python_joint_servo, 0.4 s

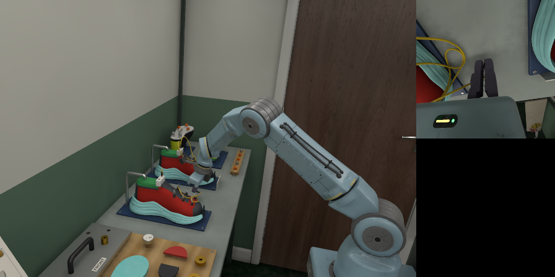R joints 15 53 -26 85 31 45 113, 614 -307 41, 24 -3 -97, -11 -99 1, 4. Torso joints 506. Camera 367 722 630, 19 -92 -33, -97 -22 7
arm.servo_j([0.266, 0.918, -0.453, 1.491, 0.545, 0.792, 1.965])
arm.gripper.move(0.004)
torso.move(0.506)

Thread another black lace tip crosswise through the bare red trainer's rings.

arm.servo_j([0.263, 1.016, -0.477, 1.368, 0.494, 0.874, 2.001])
arm.gripper.move(0.000)
